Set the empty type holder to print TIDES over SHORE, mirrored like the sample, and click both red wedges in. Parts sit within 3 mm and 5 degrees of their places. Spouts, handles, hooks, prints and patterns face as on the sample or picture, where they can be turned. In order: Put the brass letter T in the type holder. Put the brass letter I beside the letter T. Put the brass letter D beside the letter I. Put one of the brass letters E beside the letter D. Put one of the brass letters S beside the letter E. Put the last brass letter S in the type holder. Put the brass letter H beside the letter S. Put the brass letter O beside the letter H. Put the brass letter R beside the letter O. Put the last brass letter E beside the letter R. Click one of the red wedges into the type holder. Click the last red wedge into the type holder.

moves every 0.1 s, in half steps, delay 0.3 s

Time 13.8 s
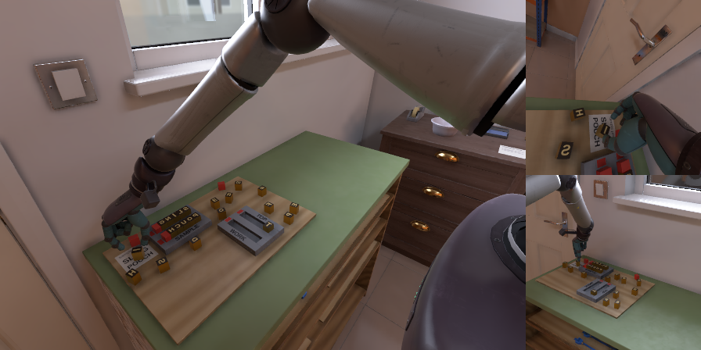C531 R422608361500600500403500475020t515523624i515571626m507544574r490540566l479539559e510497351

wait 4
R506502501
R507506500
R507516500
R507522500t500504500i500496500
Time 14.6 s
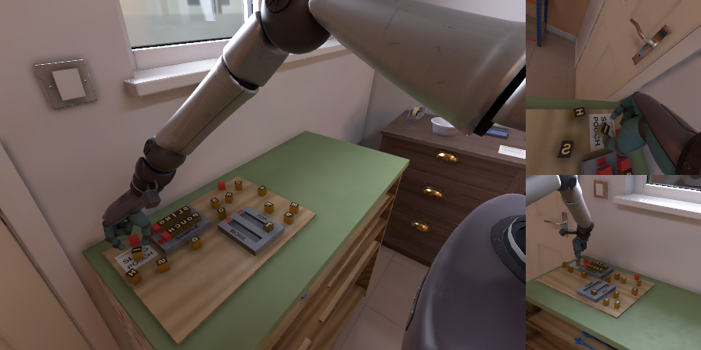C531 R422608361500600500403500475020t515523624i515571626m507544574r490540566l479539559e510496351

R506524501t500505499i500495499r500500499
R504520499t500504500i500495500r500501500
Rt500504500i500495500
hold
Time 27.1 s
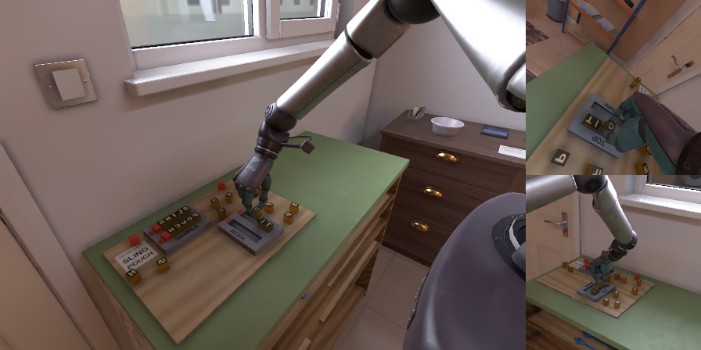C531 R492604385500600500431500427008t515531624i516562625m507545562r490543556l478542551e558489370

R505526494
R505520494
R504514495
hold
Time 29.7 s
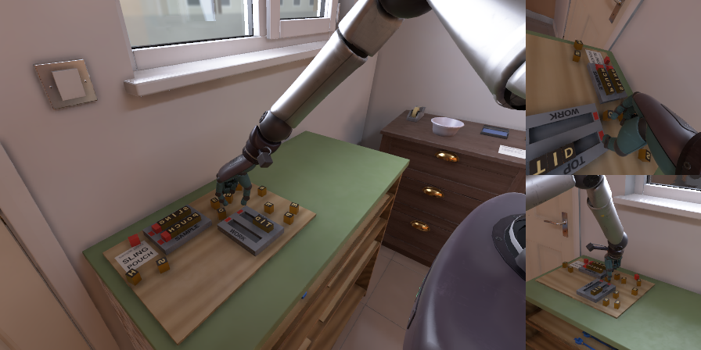C531 R476605397500600499400500507020t515523624i515571625m506544574r490539565l479539559e552487368

R454502532504568502500
R467504523504546502500
R483504514503526500500
R493506507
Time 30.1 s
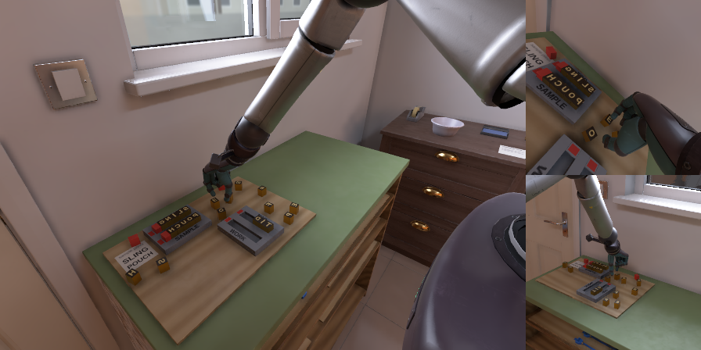C531 R465606404501600498420501560020t515523624i515571625m506544574r490540566l479539560e532483360

hold
hold
hold
hold
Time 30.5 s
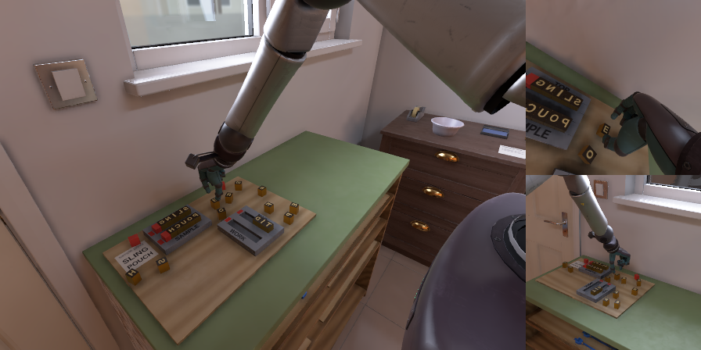C531 R461607408500600499434500575020t515523624i515571625m506544574r490540566l479539560e519484353

R504502495
R505508494
R507516493
R507524495t500504500i500496500
R505524497e514524520
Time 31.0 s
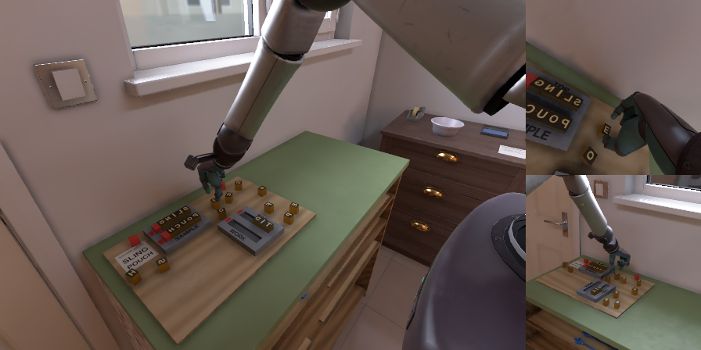C531 R461608407500600500434500575020t515523624i515571625m506544574r490540566l479539560e518484353

R503520500t500504500e512522516
R502512499t500503500i500496500e507514510
Rt500503500e501508504
Rt500503500i500496500
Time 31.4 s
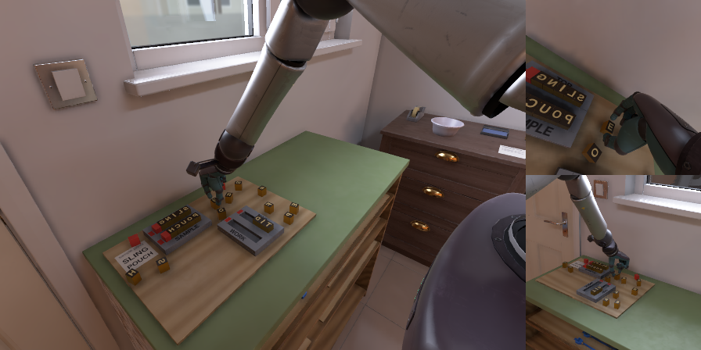C531 R461612407500600500434500575015t515526624i515568625m506544574r490540566l479539560e520487355

Rt500503500i500496500
Rt500503500i500496500
Ri500497499
Rt501509497i501491497m500500497r500500498l500501498
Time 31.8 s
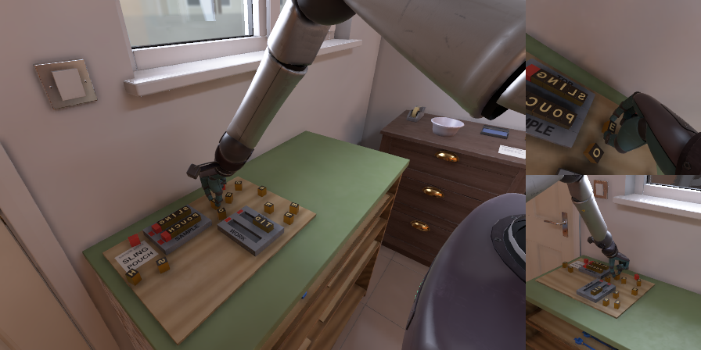C531 R461613407500600500434500575010t515529624i516565625m506544574r490540566l479539560e521488356

Rt501515495i502486495r500500497l501500497
Rt501516495i502485495m500500497r500500497l501500497
R503494498t501516495i502484495m500500497r500500497l501501497
R505482497500496500500m500500497r500500497l501500498
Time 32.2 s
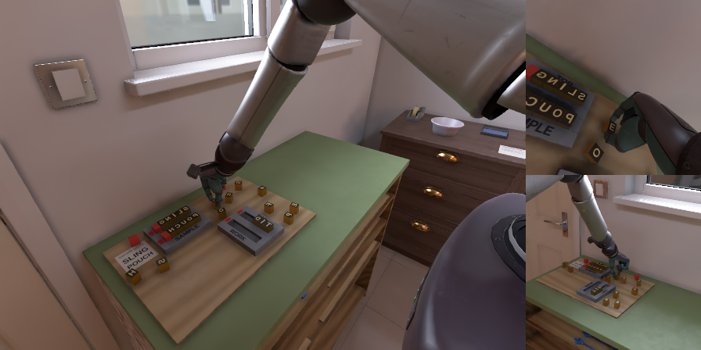C531 R461613407500600500434500575008t515530624i515563625m506544573r490540565l479539558e521488356

R509464496500490500500m500500497r500500497l500500498
R521444488500470500500m500500497r500500497l500500498
R533436477500450500500
R545446470500428500500m500500497r500501498l500501498
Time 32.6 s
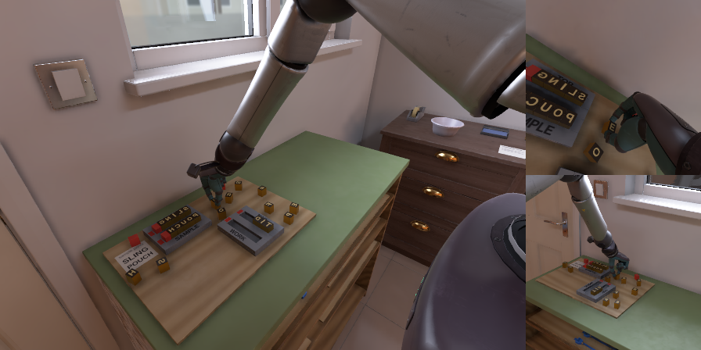C531 R461612407500600500433500575008t515531624i515562625m506544569r490540561l479540555e521488356

R553468464500414500500
R558486461500404500500m500500497l500501498
R561496459500400500500r499501499
R560498457497398500500
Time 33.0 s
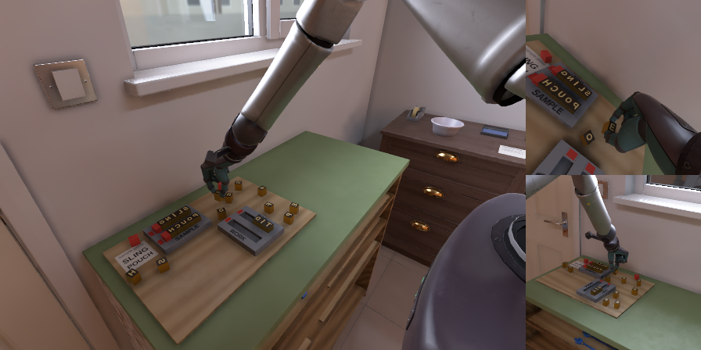C531 R466603403500600500415500553008t515531624i515562625m506544566r490540558l479540553e533481360

R562500456497398500500e549528521
R560500457497398500500m500501499r500501499l500501500
R560500457497398500500
R557498462499404498500
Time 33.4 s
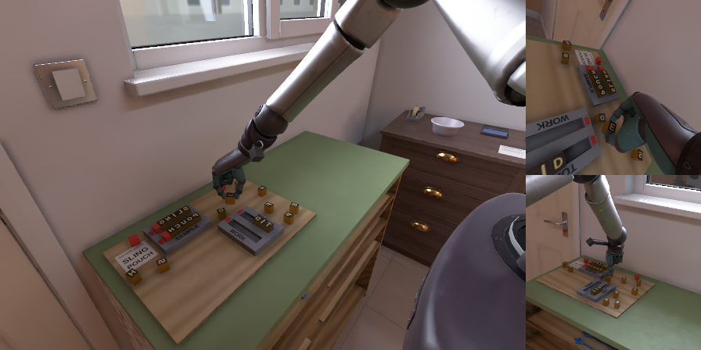C531 R475601397500600501400500500008t515531624i515562625m507544563r490541557l478541551e551484367

R552500466499416498500
R539500472499436498500
R528500480497454500500
hold
